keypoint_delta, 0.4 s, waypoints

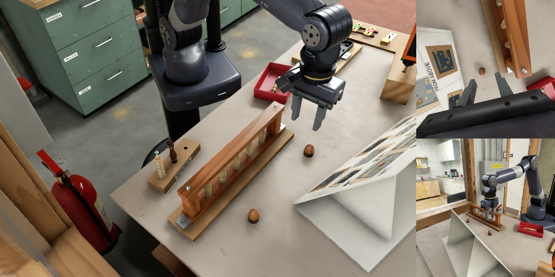R 188 530 553, -1 100 0, -74 -1 67, 44. Camera 1561, -5 72 69, 100 7 0

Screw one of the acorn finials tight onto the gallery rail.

R522557500501500500501500500
